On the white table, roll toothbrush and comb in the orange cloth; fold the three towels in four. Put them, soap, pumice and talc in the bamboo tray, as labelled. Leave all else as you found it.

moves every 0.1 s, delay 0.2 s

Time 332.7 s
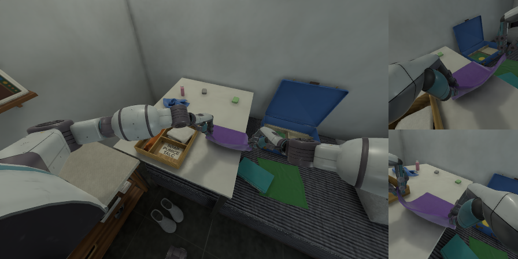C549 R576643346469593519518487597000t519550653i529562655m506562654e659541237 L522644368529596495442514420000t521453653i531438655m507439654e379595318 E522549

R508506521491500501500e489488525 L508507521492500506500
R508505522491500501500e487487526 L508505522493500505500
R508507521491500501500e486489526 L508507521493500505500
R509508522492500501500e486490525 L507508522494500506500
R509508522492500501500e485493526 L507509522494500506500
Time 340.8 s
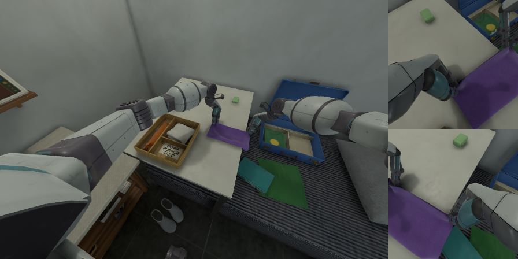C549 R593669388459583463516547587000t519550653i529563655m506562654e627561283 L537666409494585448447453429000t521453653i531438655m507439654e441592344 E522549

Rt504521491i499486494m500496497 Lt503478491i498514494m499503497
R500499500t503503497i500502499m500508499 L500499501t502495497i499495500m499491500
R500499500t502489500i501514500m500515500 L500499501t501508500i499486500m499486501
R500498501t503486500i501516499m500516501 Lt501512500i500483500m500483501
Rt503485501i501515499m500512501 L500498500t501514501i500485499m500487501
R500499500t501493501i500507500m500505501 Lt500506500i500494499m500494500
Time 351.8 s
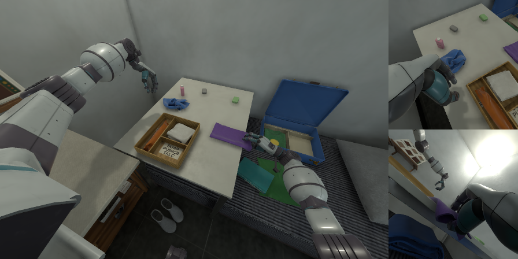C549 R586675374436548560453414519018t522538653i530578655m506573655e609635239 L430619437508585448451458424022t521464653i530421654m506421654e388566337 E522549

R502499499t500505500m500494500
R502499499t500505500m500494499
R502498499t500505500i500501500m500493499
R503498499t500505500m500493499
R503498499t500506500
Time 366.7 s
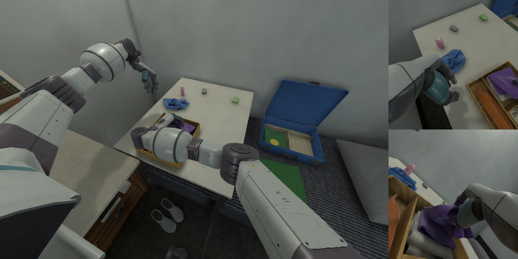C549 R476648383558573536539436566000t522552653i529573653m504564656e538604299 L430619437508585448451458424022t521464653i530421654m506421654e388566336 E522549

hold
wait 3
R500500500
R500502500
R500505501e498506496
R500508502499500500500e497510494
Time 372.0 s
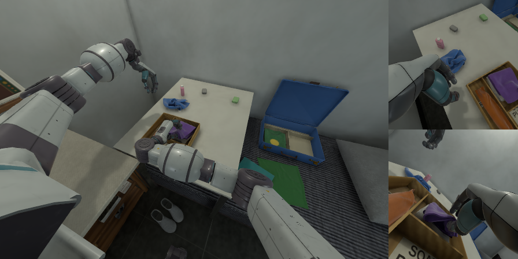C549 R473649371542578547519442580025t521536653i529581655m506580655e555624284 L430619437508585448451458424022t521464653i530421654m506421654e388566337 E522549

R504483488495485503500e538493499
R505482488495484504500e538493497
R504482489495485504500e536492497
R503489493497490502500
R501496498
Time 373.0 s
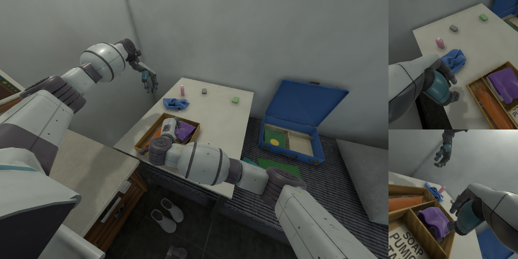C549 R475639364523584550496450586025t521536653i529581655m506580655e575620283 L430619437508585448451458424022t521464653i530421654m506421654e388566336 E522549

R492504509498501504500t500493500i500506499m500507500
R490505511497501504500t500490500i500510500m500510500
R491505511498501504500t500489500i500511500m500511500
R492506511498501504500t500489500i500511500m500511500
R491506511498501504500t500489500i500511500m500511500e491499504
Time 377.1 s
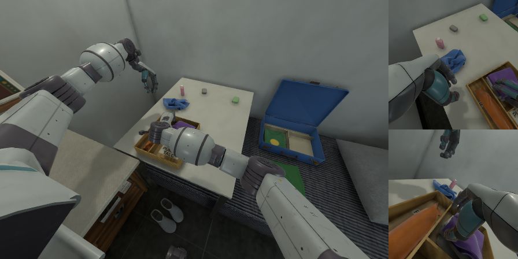C549 R461655388505593537512463592070t521513653i530603654m506603655e559614291 L429619437508585448451458424022t521464653i530421654m506421654e387566336 E522549

R502499503e502496502
hold
hold
hold
R499498497t500504500i500498500m500498500
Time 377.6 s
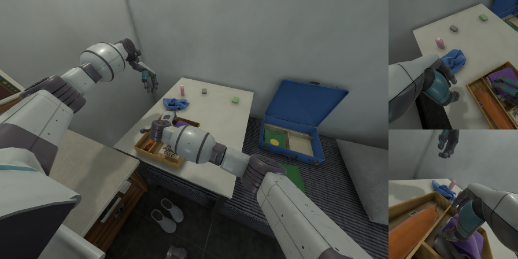C549 R462655390505593537512462592070t521513653i530603654m506603655e560613292 L429619437508585448451458424022t521464653i530421654m506421654e388566337 E522549

R498496494t500507500i500494500m500495500
R497494493t500510500i500491500m500491500
R499492493499500501500t500511500i500490500m500490500
R502487493498499502500t500510500i500489500m500489500
R505482493498498502500t500498500i500499500m500499500e513493503
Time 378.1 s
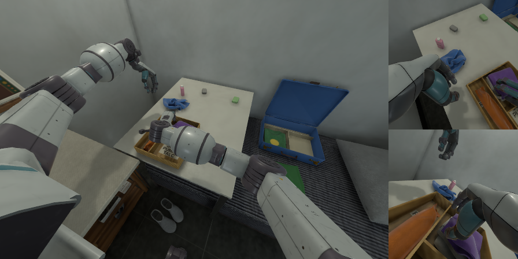C549 R461653388505593537512463592056t521521653i530596654m506597655e561613292 L429619437508585448451458424022t521464653i530421654m506421654e388566336 E522549

R507477494498497502500t501507499i500495499m500497499e519483509
R509475494497497502500t500499500i500499500m500498500e523475512
R515476493496497503500t500504500i500496500m500495500e526480507
R519478493496498505500t500503500i500497500m500496500e529489499
R528483493497499506500t501510498i500494499m500497499e534497492
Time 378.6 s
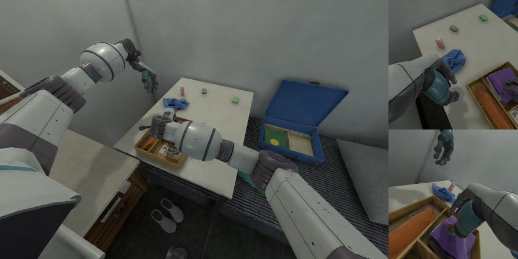C549 R464644384501594534509466594041t522528653i529588654m506590654e568608294 L429619437508585448451458424022t521464653i530421654m506421654e388566336 E522549

R536485493497499507500t502523495i500486497m500493498e540500487
R543489493497500508500t500499501i500500501m500499501e545502481
R546491492497500509500t500502500i500499500m500498500e546502477
R547491492497501510500t499488503i500507502m500503501
R548491492497501510500e541509469
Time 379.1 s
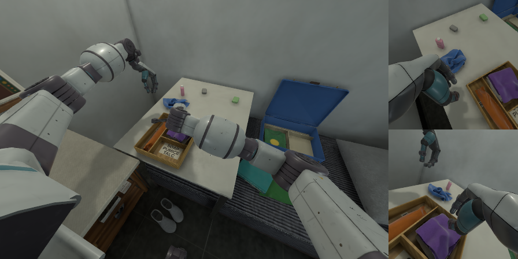C549 R482634380488595529511473596022t522539652i529580654m506583654e592605287 L430619437508585448451458424022t521464653i530421654m506421654e388566336 E522549

R548492492497501509500e540508468
R547494492498501509500e540503468
R547494492499501509500e540499467
R548496491499502510500e538499464
R548498490499503510500e536500461
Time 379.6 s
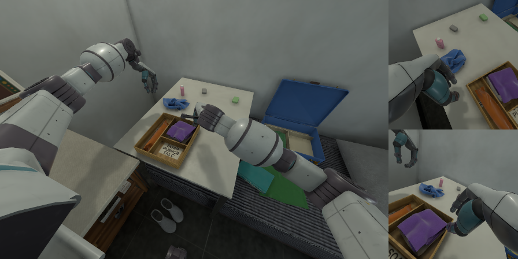C549 R506630376472593525517479596034t522531654i529585655m506585654e614608270 L429619437508585448451458424022t521464653i530421654m506421654e387566336 E522549

R548499490500503511500e534500460
R547501489501504511500e532501457
R547502489501504511500e530500456
R547503489501505511500e527499455
R548504488502505511500e525498454
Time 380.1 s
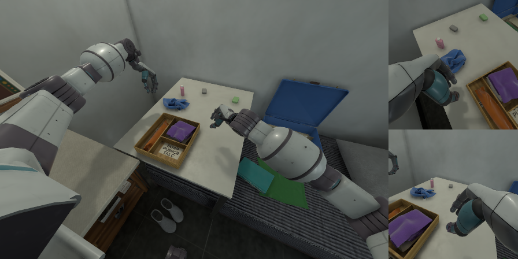C549 R528629371458587526525483595034t522531654i529585655m506585654e629608253 L429619437508585448451458424022t521464653i530421654m506421654e387566336 E522549

R548504488502505511500e523497454
R547504488502505511500e521495456
R547505488502505511500
R547505488502505511500
R547504488502505511500
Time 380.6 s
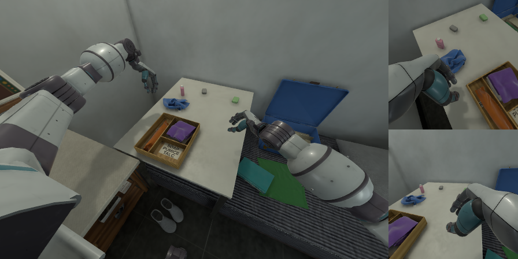C549 R555630365443575534538487592034t522531654i529585655m506585654e644605225 L429619437508585448451458424022t521464653i530421654m506421654e387566336 E522549

R544504489502505510500e514488466
R528503493501503506500e509491480
Re503497493
hold
R499500501
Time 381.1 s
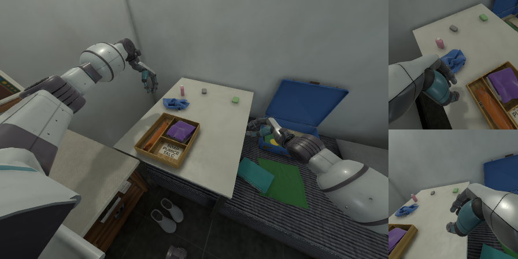C549 R575631360435564540546491588034t522531654i529585655m506585654e649601212 L429619437508585448451458424022t521464653i530421654m506421654e387566337 E522549

L501501501501499500500t500503500i500497500m500497500
L511501502506495501500t500506500i500494500m500494500
R500500500 L520503503511491501500t500506500i500494500m500494500
L525504504513490501500m500496500
L525505504514490500500
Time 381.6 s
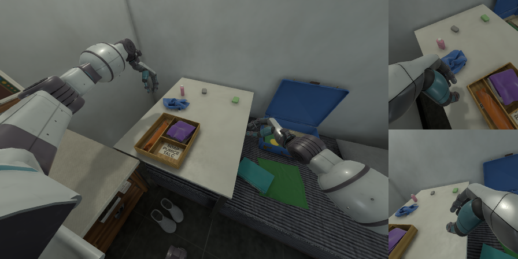C549 R575631360435565540546491588034t522531654i529585655m506585654e649601211 L431619437509587451454460421028t521466653i530418654m506418654e386566335 E522549

L526505505515489500500
L526506505515489500500
L527506504514489500500
L527506504514489501500
L527507505514489501500
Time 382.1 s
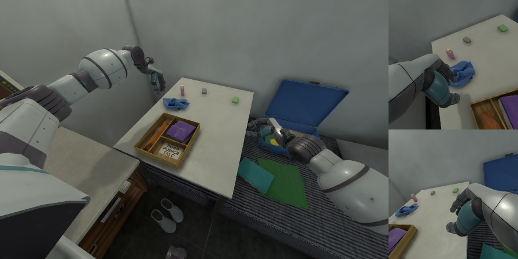C549 R575631360435565540546491588034t522531654i529585655m506585654e649601211 L445622441514596476471481406035t521470653i530414654m506414654e377569328 E522549

L526509505514489502500
L526512505513488503500
L526512506512488503500e511510505
L526514507512488503500
L526515507511487504500
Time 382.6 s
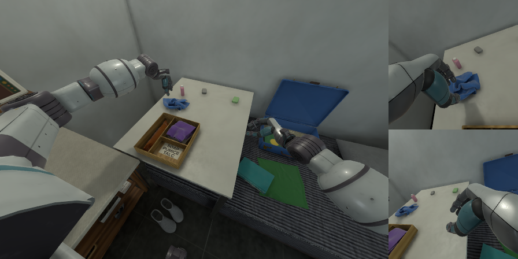C549 R575631360435565540546491588034t522531654i529585655m506585654e649601212 L458626445513599503492504400035t521470653i530414654m506414654e377573327 E522549

L526517508510486505500
L526517509510486506500
L526519509510486506500
L525520508510486506500
L525520509510485506500
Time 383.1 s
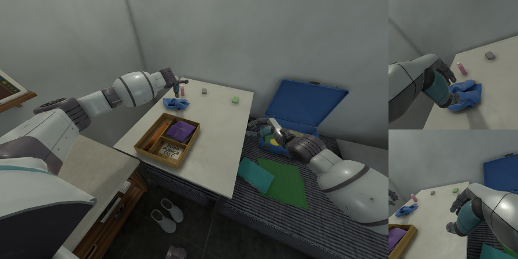C549 R575631360435565540546491588034t522531654i529585655m506585654e649601212 L471633450503597523514523404035t521470653i530414654m506414654e389582332 E522549

L525520509510485507500
L526520509510486507500e552517511
L526520509510486507500e555515510
L525518510510485506500e559514508
L524519508509486506500
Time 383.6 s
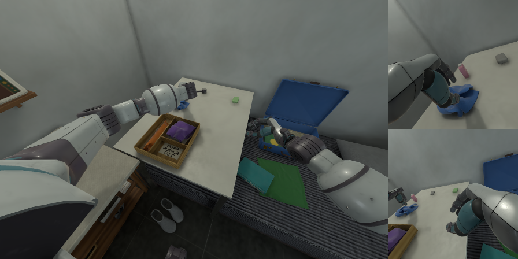C549 R575632360435565540546491588034t522531654i529585655m506585654e649601212 L484644457484591539537542417035t521470653i530414654m506414654e417595339 E522549

L515511505506491504500
L506505501
hold
hold
hold
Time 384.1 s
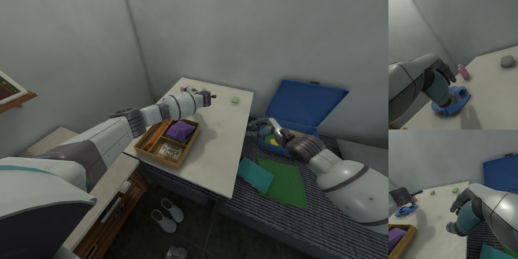C549 R574632360435565540546491588034t522531654i529585655m506585654e649601211 L491650460472585545546553429035t521470653i530414654m506414654e433599340 E522549

hold
L501501501
hold
hold
hold
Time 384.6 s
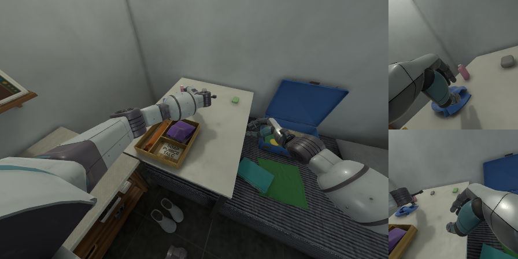C549 R575632360435565540546491588034t522531654i529585655m506585654e649601212 L492650460472585545546553429035t521470653i530414654m506414654e434599340 E522549

L498507506503499503500t500499500i500501500m500501500
L495515513506498505500
L495520515508498505500
L494518516508498505500
L494517515507498505500
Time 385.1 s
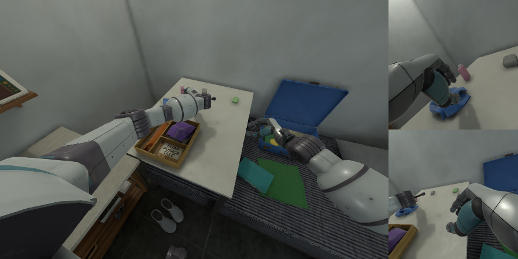C549 R575632360435565540546491588034t522531654i529585655m506585654e649601212 L490654464467581548545558432034t521469653i530415654m506415654e438600340 E522549

L493515514507498504500
L492513512505499503500
L492509511504499502500
L491506510
L491505508
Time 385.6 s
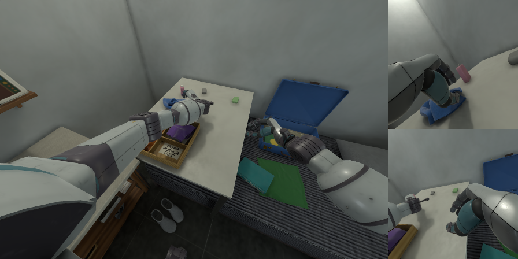C549 R575632360435565540546491588034t522531654i529585655m506585654e649601212 L486662471460573556543568441033t521469653i530415654m506415654e451603339 E522549

L492503507
L493502507
L493501506
L493501505
L493500505
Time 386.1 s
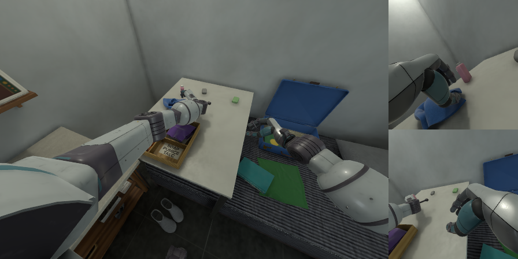C549 R575632360435565540546491588034t522531654i529585655m506585654e649601212 L482664476460572556543569442033t521469653i530415654m506415654e456602339 E522549

L493500504
hold
hold
L500500500
hold
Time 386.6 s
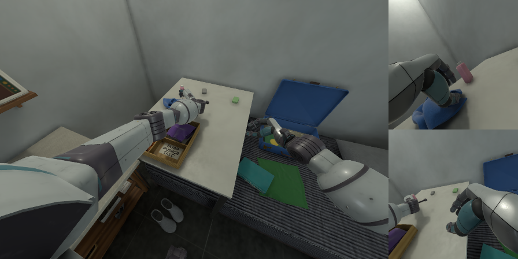C549 R575632360435565540546491588034t522531654i529585655m506585654e649601212 L479664477460572557543569442033t521469653i530415654m506415654e456602339 E522549

hold
hold
hold
L499500500
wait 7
L501500500t500498500i500502500m500502500
Lt500496500i500504500m500505500
L501500500
L501500500t500497500i500504500m500505500
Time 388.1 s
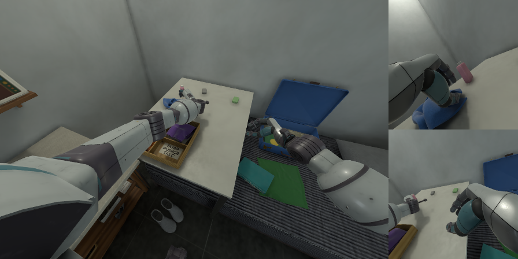C549 R575632360435565540546491588034t522531654i529585655m506585654e649601212 L479664477460572557543569442033t521469653i530415654m506415654e455602339 E522549

L502500500t500497500i500504500m500505500
Lt500497500i500504500m500505500
Lt500497500i500504500m500505500
L500500499t500497500i500504500m500505500
Lt500497500i500504500m500505500
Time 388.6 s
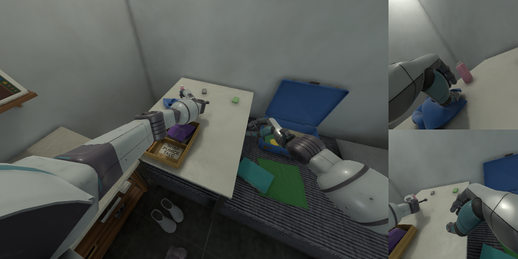C549 R575632360435565540546491588034t522531654i529585655m506585654e649601212 L480664477460572557543569442020t522463653i530422654m506423654e456602339 E522549

L500500500t500496500i500504500m500505500
Lt500496500i500504500m500505500
Lt500496500i500504500m500505500
Lt499496500i500504500m500505500
Lt499496500i500505500m500505500
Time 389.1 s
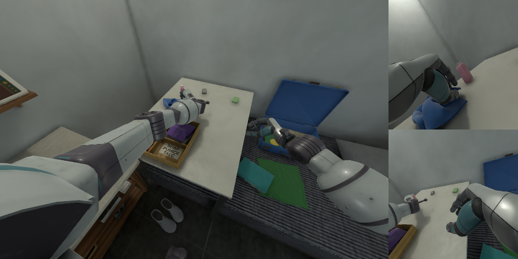C549 R575632360435565540546491588034t522531654i529585655m506585654e649601212 L480664477460572557543569442008t522458653i530428654m506431655e456602339 E522549

Lt500496500i500505500m500505500
Lt500495500i500505500m500505500
Li500506499m500504499
Lt500498499i500507499
Lt501488496i499508497m501505497
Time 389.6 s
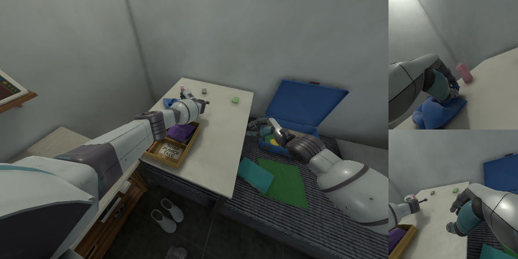C549 R575632360435565540546491588034t522531654i529585655m506585654e649601212 L480664477460572557543569442001t521456654i530433655m506437656e456602339 E522549

Lt502476492i499515494m501509495
Lt504466487i499519491m501512494
Lt504466487i499520491
hold
Li494516492
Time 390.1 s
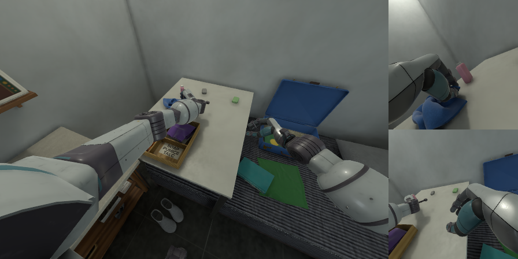C549 R575632360435565540546491588034t522531654i529585655m506585654e649601212 L480664477460572557543569442000t521455654i533436655m505438655e456602339 E522549

Li499519491
hold
Li494516493
L500499500500501500500
L499491498500504498500i496517492e471497504
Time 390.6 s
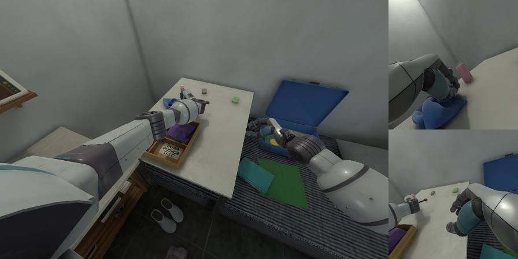C549 R575632360435565540546491588034t522531654i529585655m506585654e649601212 L480664477460572557543569442000t519452653i534439654m504437656e456602339 E522549

L498482495500507496500
L497477494499509495500
L498477493499509494500
L499476493499509493500
L499476493499510492500
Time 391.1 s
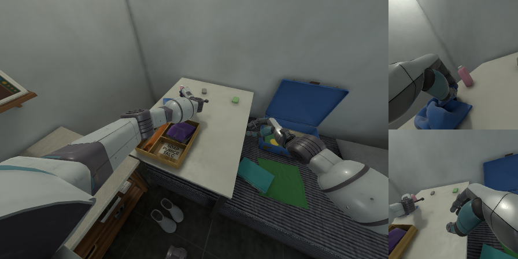C549 R575631360435565540546491588034t522531654i529585655m506585654e650601212 L480657475470574560540567437000t517453653i529437654m504436656e435600340 E522549

L498474492499511491500
L497473491498512490500e453486495
L498471490498513488500e453483494
L498470490497513487500e455483492
L498471489497513487500i500519491e457484490
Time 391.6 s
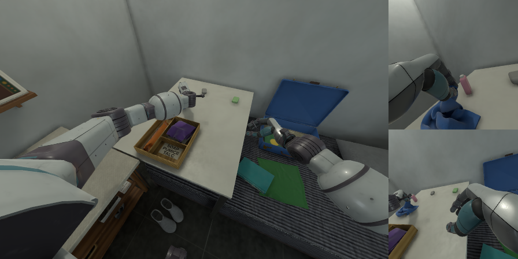C549 R575632360435565540546491588034t522531654i529585655m506585654e649601212 L480643471493578562537560429000t517453653i529437654m504436656e411594337 E522549

L499470489497514487500e459483490
L499470489497514487500e462482490
L498471490497514486500e465482489
L499470490497513486500e468482489
L500470490497513487500e472482490
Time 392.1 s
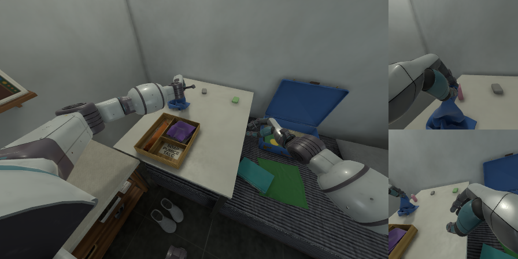C549 R575632360435565540546491588034t522531654i529585655m506585654e649601212 L481630465522579557532550419000t518453653i530437654m504436656e395587333 E522549

L502471489497513487500e475482491
L503469488497513486500e477480492
L505470487496512487500
L507470487495511487500
L510469486495511487500
